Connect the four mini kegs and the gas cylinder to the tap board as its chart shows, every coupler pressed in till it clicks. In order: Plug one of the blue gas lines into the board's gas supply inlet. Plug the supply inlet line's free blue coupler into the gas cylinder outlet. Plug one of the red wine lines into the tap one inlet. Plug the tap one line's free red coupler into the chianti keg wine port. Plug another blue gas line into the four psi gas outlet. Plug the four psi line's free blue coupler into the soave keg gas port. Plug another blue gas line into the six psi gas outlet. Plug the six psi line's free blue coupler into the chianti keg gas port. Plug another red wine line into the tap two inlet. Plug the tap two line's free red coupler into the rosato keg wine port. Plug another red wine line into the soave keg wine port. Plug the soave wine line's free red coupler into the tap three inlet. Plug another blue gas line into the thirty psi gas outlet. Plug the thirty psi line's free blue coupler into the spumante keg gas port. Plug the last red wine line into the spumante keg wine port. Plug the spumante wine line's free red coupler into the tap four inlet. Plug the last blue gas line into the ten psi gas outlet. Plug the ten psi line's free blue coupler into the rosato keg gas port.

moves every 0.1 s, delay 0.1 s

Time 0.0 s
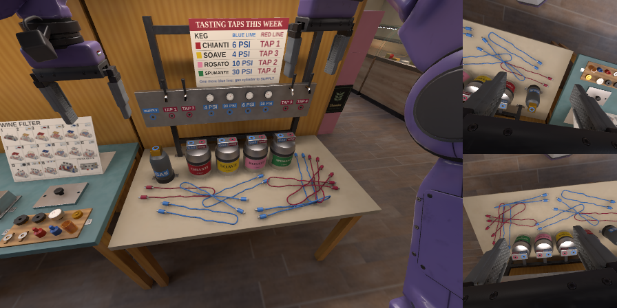C540 R543530354500600500402500478094e553515280 L431545330500600500402500478094e415518252 E487540

hold
B501500498
B502500492
B504500483
B505500473
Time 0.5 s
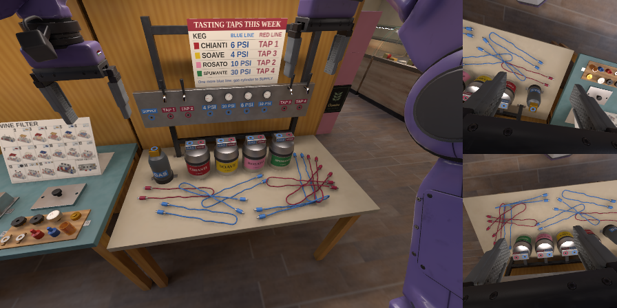C540 R543530354500600500402500478094e553515281 L431545330500600501402500478094e415518252 E487540

R502500501 L502500501 B508500464
B510500456
R502500500 L502500501 B511499449
B512499442
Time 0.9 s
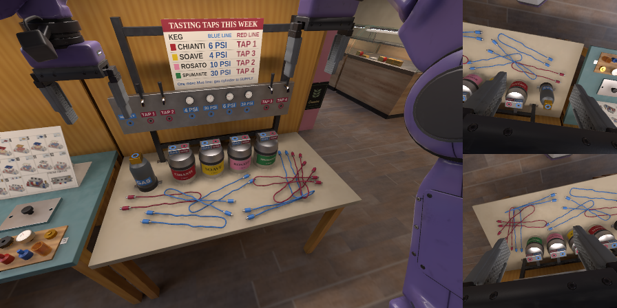C540 R544530354500600500402500478094e553515280 L431545330500600500402500478094e415518252 E487540

R502500499 B514499437
B516499431
L501500501 B517499425
B518499421
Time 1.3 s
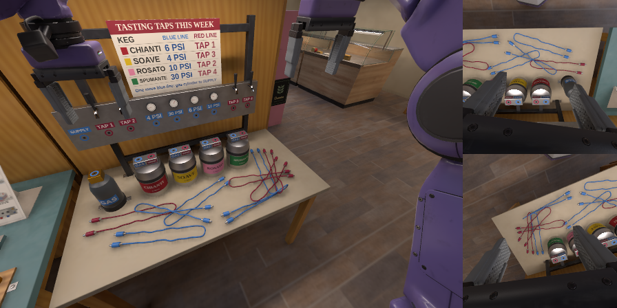C540 R544530354500600500402500478094e553514280 L431545330500600500402500478094e415518252 E487540

L502500501 B519499418
B519498415
B519498413
B519498413
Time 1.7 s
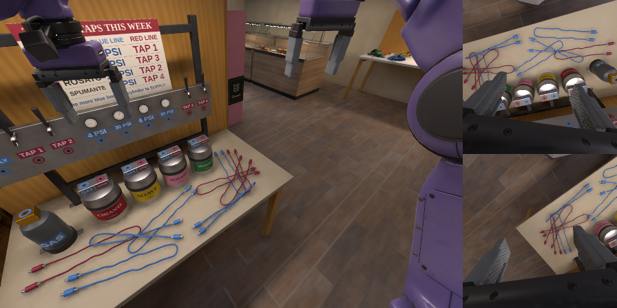C540 R544530354500600500402500478094e552514281 L431545330500600500402500478094e414518248 E487540

B520498415
B519498415
R500500500 B519498418
B518498420
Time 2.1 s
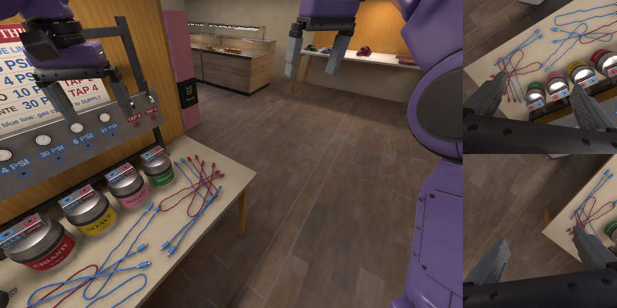C540 R544530354500600500402500478094e553514280 L431545330500600500402500478094e415518252 E487540

B517499425
B515499429
B515499434
B514499440
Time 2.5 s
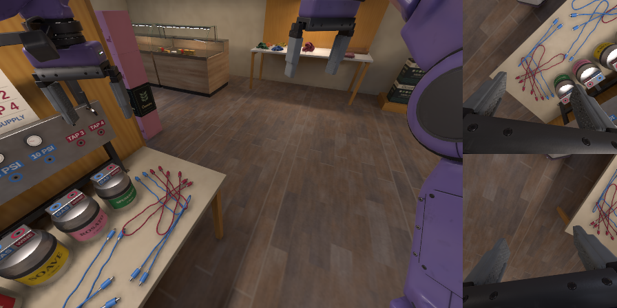C540 R544530354500600500402500478094e553514280 L431545330500600500402500478094e415518252 E487540

B512499448
R499500500 L499500499 B510499455
B508499462
L499499498 B506499471
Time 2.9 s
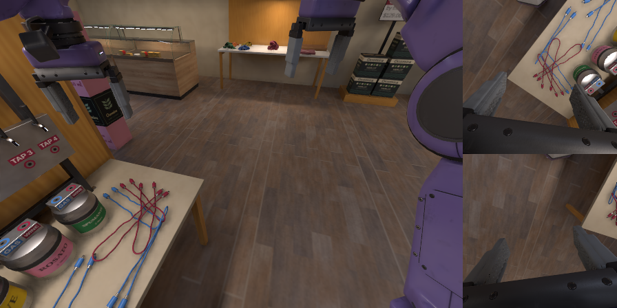C540 R544530354500600500402500478094e553514280 L431545330500600500402500478094e415518252 E487540

R498499499 B504499480
L498500499 B502499488
L497500499 B501499497
B502499506
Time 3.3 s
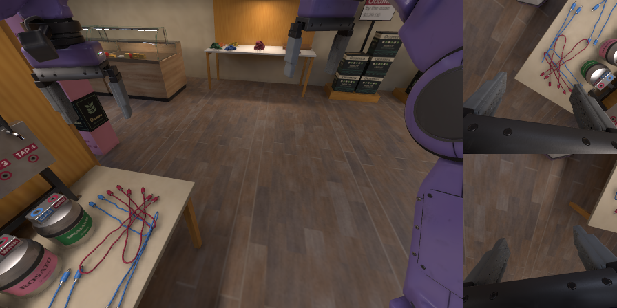C540 R543530354500600500402500478094e553515280 L431545330500600500402500478094e415518252 E487540

B505499516
R499500500 B508500527
R498501502 L499501501 B511500537
R497501502 L498501501 B514500546
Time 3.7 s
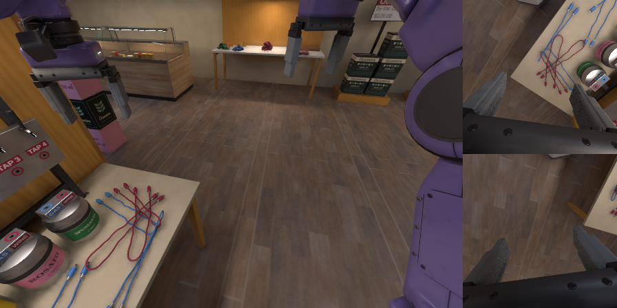C540 R543530354500600500402500478094e553515280 L431545330500600500402500478094e415518253 E487540

R497500501 B517500553
L498500500 B519501562
B520501569
R498500500 L498500499 B522501575
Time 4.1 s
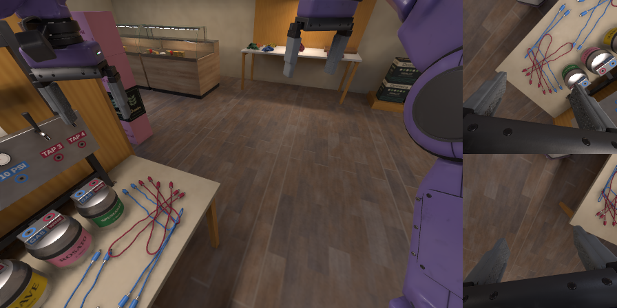C540 R543530354500600500402500478094e552515280 L431545329500600500402500478094e414518252 E487540

B524501580
B526502586
B527502590
B527502591
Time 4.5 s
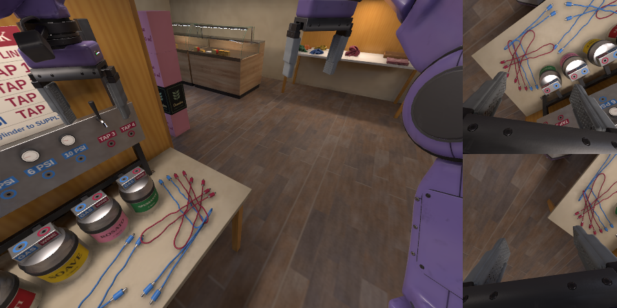C540 R543530354500600500402500478094e552515281 L430545329500600500402500478094e414518251 E487540

B527502592
R499499499 B528503592
B528503591
B527503588
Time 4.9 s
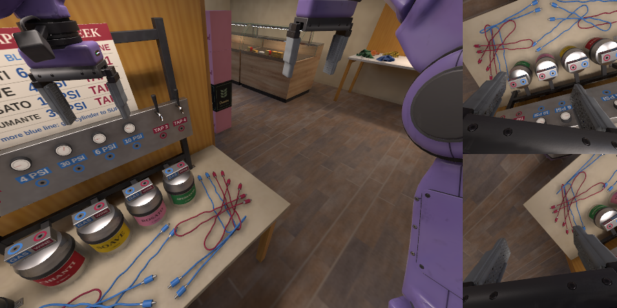C540 R543530354500600500402500478094e552515281 L430545329500600500402500478094e414518252 E487540

B525503583
B524502578
B522502571
B521502565
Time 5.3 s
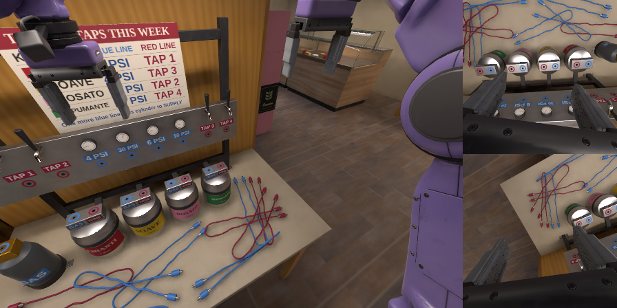C540 R543530354500600500402500478094e553515281 L430545329500600500402500478094e415518251 E487540

R502499498 B519502559
L501500500 B516502550
B513501541
B511501532
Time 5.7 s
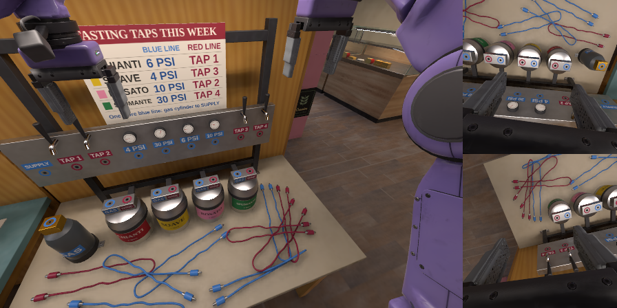C540 R543530354500600500402500478094e553515280 L431545329500600500402500478094e415518251 E487540

B508501524
R502500499 L502499499 B505501515
R502500499 L502499500
hold
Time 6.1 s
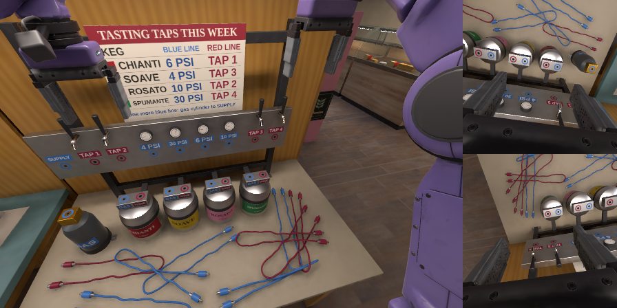C540 R543530354500600500402500478094e553515280 L431545329500600500402500478094e415518251 E487540

hold
hold
R500500500
hold
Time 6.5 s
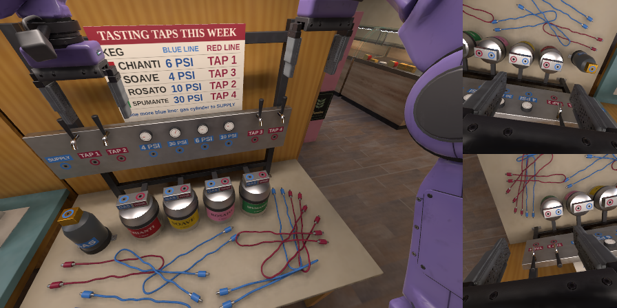C540 R543530354500600500402500478094e553515280 L431545330500600500402500478094e415518252 E487540

hold
hold
B500500500
E509505
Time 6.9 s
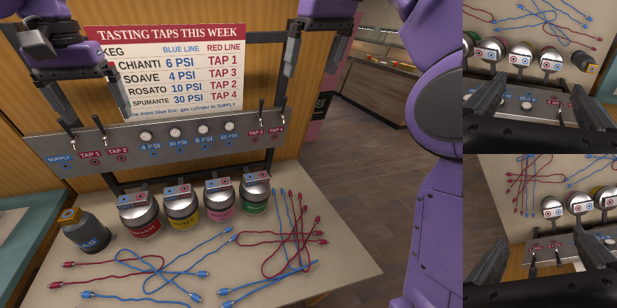C540 R543530354500600500402500478094e553514280 L431545330500600500402500478094e415518252 E487540

E529517
E550529
E556533
E542525
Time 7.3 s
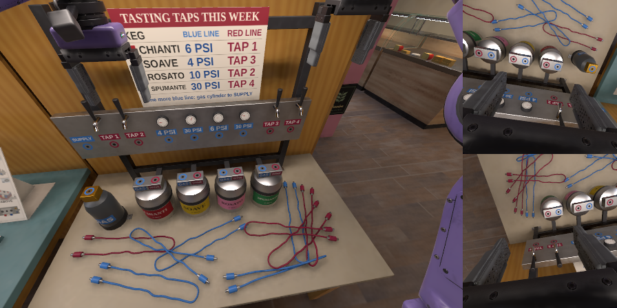C545 R562528347500600500400500493094e561512272 L447543340500600500400500493094e420516265 E496545

hold
hold
hold
hold
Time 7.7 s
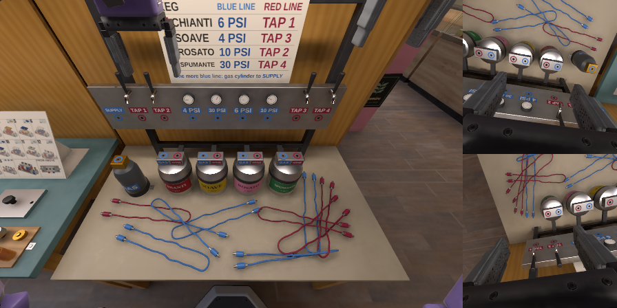C548 R572527342500600500400500501094e564511268 L457542344500600500400500501094e423514272 E501548

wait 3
R501503500499499500500
R505510502497497501500
R510522504495493503500
R515535506492489505500e520507508
R519548506490484507500e528511510
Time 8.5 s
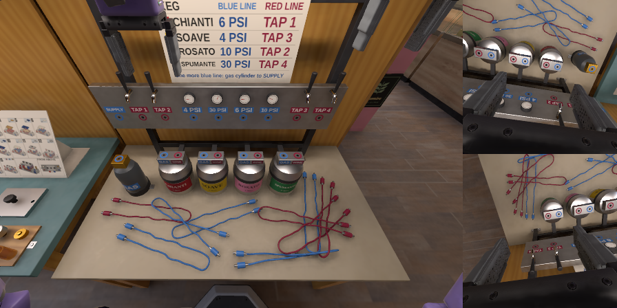C548 R573530342499600497400499498094e566512269 L457542344500600500400500501094e423514272 E501548

R522558505488480508500e535515513
R522568503488475510500e540520514
R520574500488471513500e545525513
R517579496490467516500e549530511
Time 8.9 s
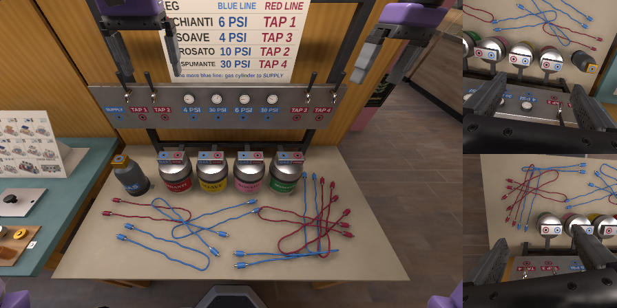C548 R580550344492598482404487475094e577517273 L457542344500600500400500501094e423514272 E501548

R514580492493464518500e552535508
R511579488497461520500e554540503
R508574486502460521500e554545498
R506566485507461521500e554548491
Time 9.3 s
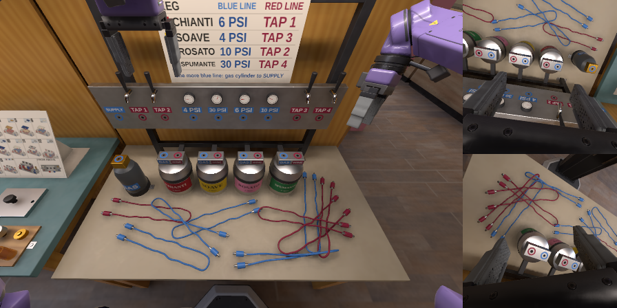C548 R586579342483592466429464439094e595529276 L457542344500600500400500501094e423514272 E501548

R505557486513462521500e552550484
R508548487518464520500e550551475
R512538489522467518500e545550469
R517527491526470514500e540547462
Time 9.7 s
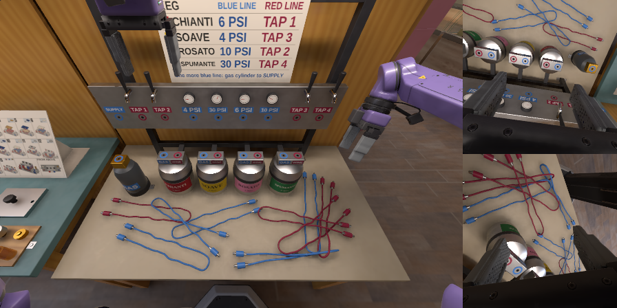C548 R588602337475591467477462410094e614547272 L457541344500600500400500501094e423514272 E501548

R522517493529474509500e534543457
R528509494530478505500e528538453
R533502494529482500500e522533452
R536496493527485496500e517527453
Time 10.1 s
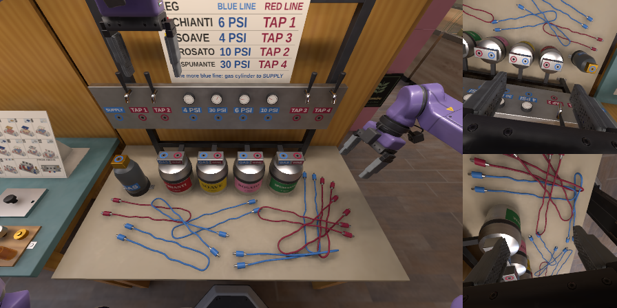C548 R597610334470595494517499402094e629566252 L457542344500600500400500501094e423515272 E501548

R537492492525488493500e512522455
R537490491522491491500
R533489491518494490500
R528489491514495491500
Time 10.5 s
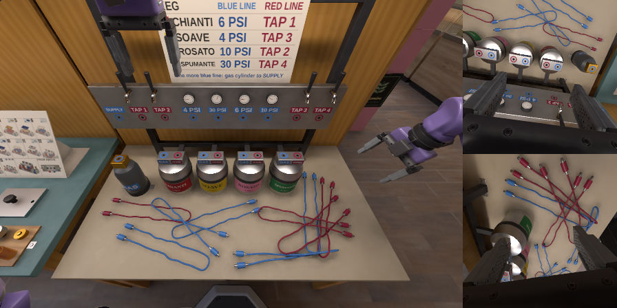C548 R611607331478595520533527409094e633573237 L457541344500600500400500501094e423514272 E501548

R521490493510497492500e501505478 Le499500500
R514494495506498495500
R507497498
hold
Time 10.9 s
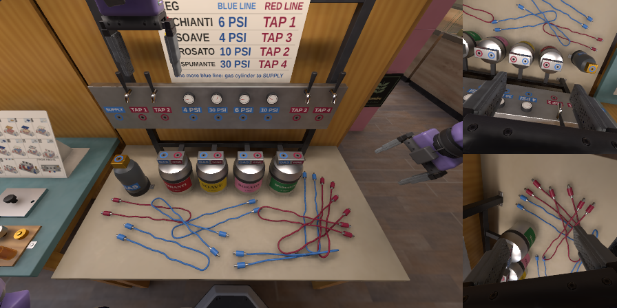C548 R618604328485594531539534415094e633575231 L457542344500600500400500501094e423515272 E501548

R500500500500500499500
hold
hold
L497494498
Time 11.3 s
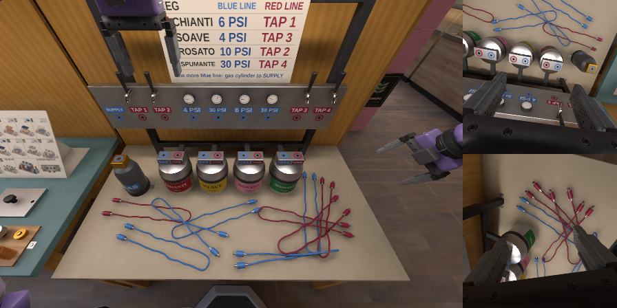C548 R618604328486594531540534415094e633575231 L457542344500600500400500501094e423515272 E501548

L492490496500501501460
L481493491498504505460
L470502486495508511460
L461513483491513517484
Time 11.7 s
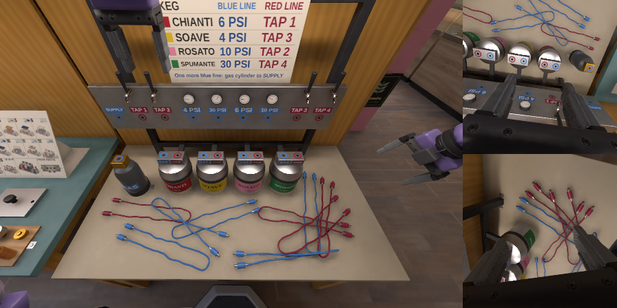C548 R618604328486594531540534415094e633575231 L454539343498600500400498503054e423514271 E501548

L456520483488516521500
L452526484487518522500e484503496
L450529484486519521500e476506497
L449533485486519518500e469510497
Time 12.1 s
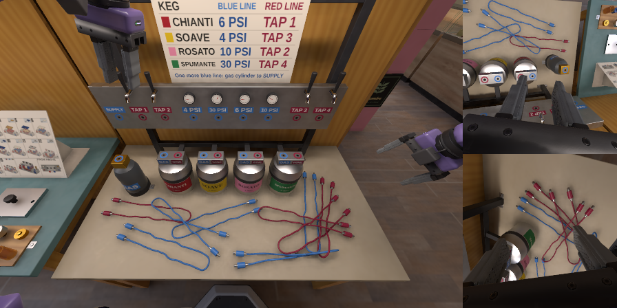C548 R618604328486594531540534415094e633575231 L439545337475596490405477522038e419513269 E501548

L448536486487519515500e467511495
L447540488489520510500e459517494
L448543490490520506500e450527494
L450545492493520501500
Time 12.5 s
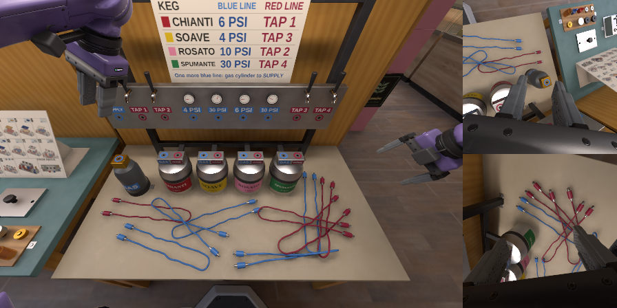C548 R618604328486594531540534415094e633575231 L420558332454587485419466548038e406518267 E501548

L451546493496520496500
L453547495500520491500e439556481
L457547497502520487500
L463544499505520484500
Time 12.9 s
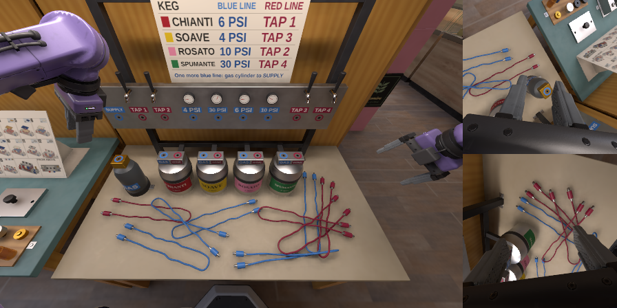C548 R618604328486594531540534415094e633575230 L401577329455589493435472571038e379540260 E501548

L467540500507518482500
R501500500 L472535501509517482500
L476531501509515482500
L479528502510515482500
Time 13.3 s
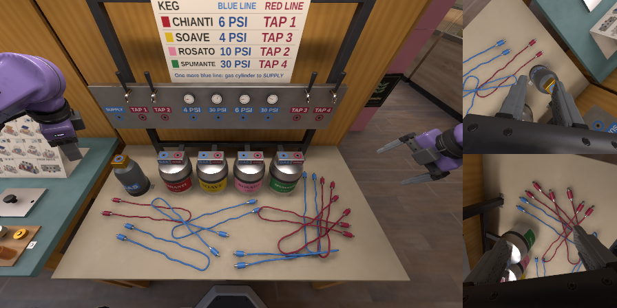C548 R619604328486594531540534415094e633575231 L389591329476597510448478582038e367562249 E501548

L481527503510515481500
L485523503511514482500
L488519503510513484500
L493513502509510488500
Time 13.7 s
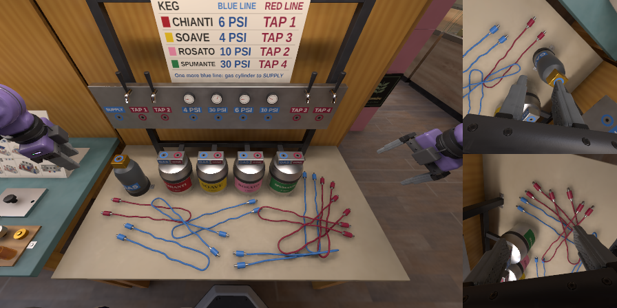C548 R619604328486594531540534415094e633575231 L383600330499597523457479588038e365572240 E501548

L496508502507508491500
L499504501504505495500
hold
hold
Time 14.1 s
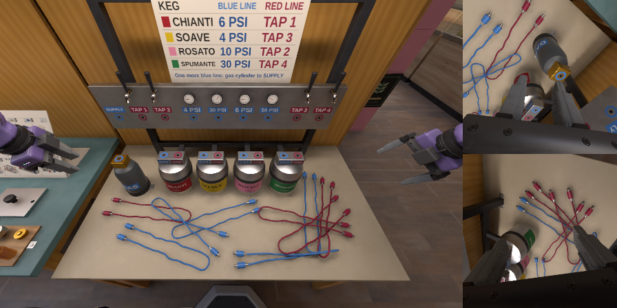C548 R619604328486594531540534415094e633575231 L381604331514594531464476590038e364578235 E501548

hold
L505497497500499500500
L510496494499498500500
L515502489496493502500
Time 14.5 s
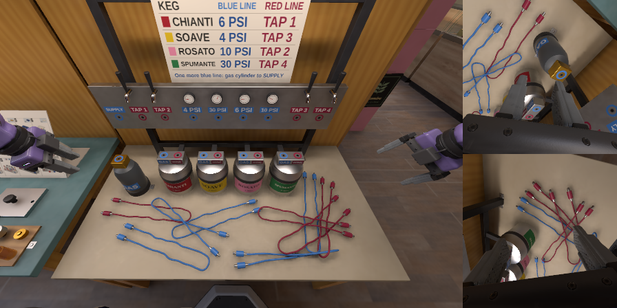C548 R619604328486594531540534415094e633575231 L382603330514594531464476590038e364579234 E501548

L518511484492486503500
L523522479489479504500
L529529476488474503500
L534534475488471502500
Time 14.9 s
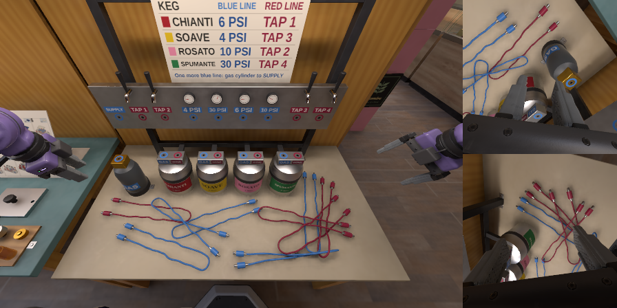C548 R619604328486594531540534415094e633575231 L390609323504597522445484582038e364579234 E501548

L538536476489470501500
L541536477489469500500
L543536479490469498500
L544535481491469497500
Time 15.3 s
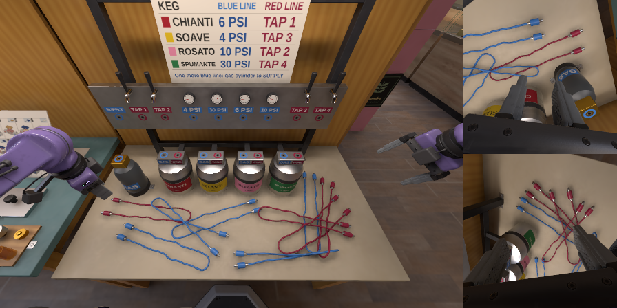C548 R619604328486594531540534415094e633575231 L403621316498599510421492560038e364577236 E501548

L545535482491470496500
L547534483491470495500
L547533484491470495500
L548533485490470494500
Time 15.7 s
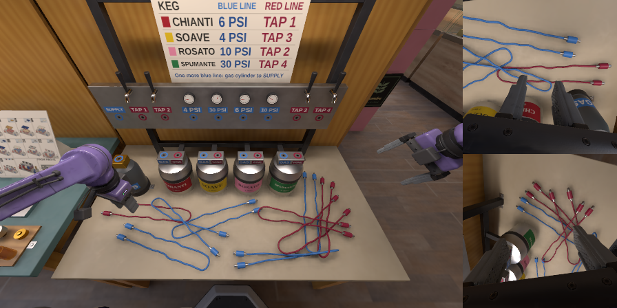C548 R619604328486594531540534415094e633575231 L421635309501600497402502522038e366571248 E501548

L549532485490470493500
L549531486489470492500
L550529487488470492500e513495535
L550527487487471492500e516500536
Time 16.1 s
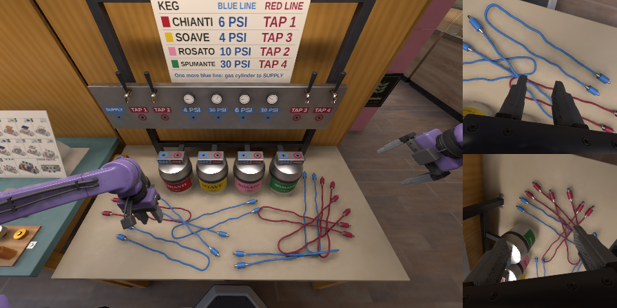C548 R619604328486594531540534415094e633575231 L439647303512598485402510484038e370566261 E501548

L551525488486471491500
L550524488485472490500
L550522489483472490500
L549520489481473490500
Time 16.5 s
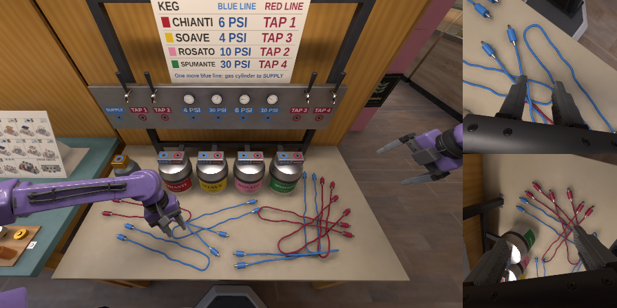C548 R619604328486594531540534415094e633575231 L457656298529592473415512449038e377568274 E501548

L547518491480473490500e516519523
L541515492482476490500
L534512494484479491500
L524508496487484493500
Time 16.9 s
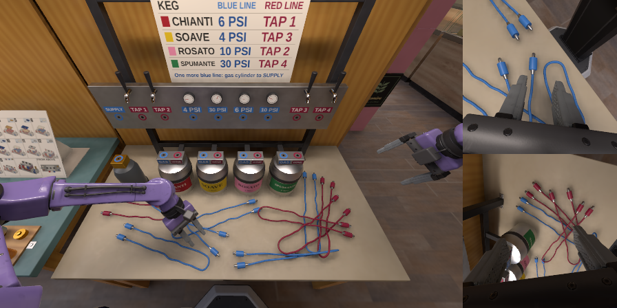C548 R619604328486594531540534415094e633575230 L473662294548580464435505424038e382574281 E501548

L517506497490489495500
L509503500494494496500
L504501500
L500500501500499499500
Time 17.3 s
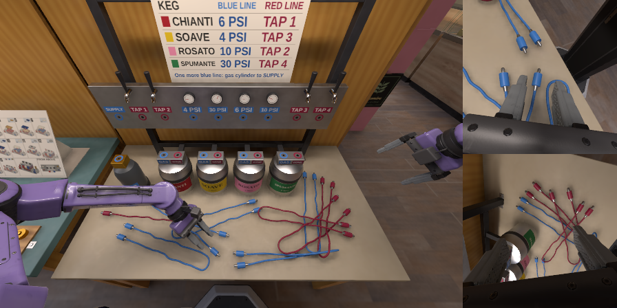C548 R619604328486594531540534415094e633575231 L477664293555574462443500418038e384577283 E501548

hold
hold
L504504498500500500494
L508510496499501499500
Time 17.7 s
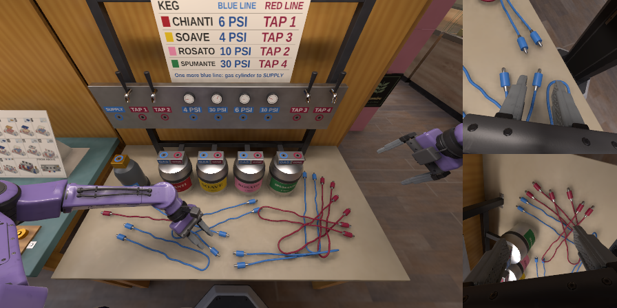C548 R619604328486594531540534415094e633575231 L477664294556574462444500417038e384577283 E501548

L512520494498503498500
L514527493498504497500e514522511
L512530493498503497500e514525509
L509528494499502498500e512523506
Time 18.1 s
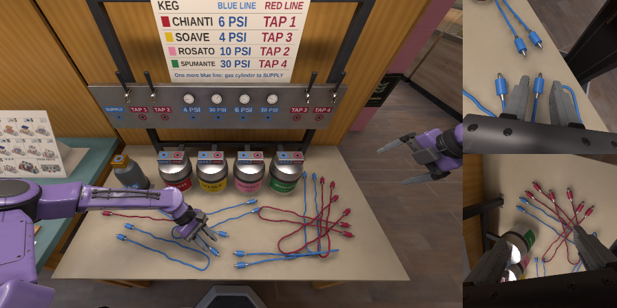C548 R619604328486594531540534415094e633575231 L482673291556571458440500420032e389584287 E501548

L505522497
L503517498
L501511500
L500508500500500500500
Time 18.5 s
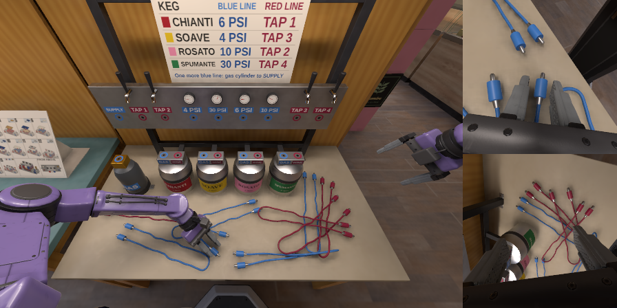C548 R619604328486594531540534415094e633575231 L483680290556571457440500420032e392589288 E501548

L500504500
hold
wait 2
L500501500
L500503500
